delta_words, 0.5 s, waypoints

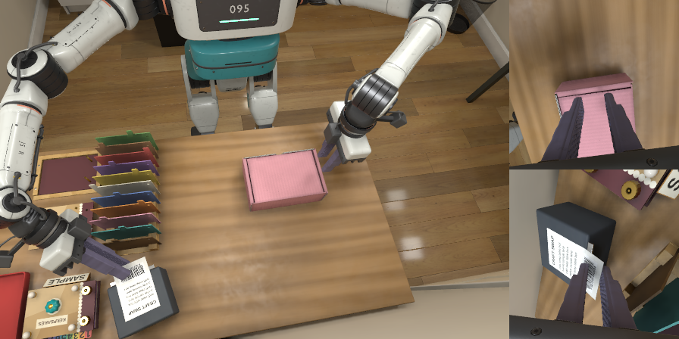R -258 705 59, 56 77 -32, -34 56 76, 17. L 219 660 321, -5 100 -1, 17 0 -99, 30. Base. Camera 791, 5 91 40, 100 -6 0

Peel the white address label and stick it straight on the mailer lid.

R near 1 tipaway 0 close 17 L right 0 B500500500
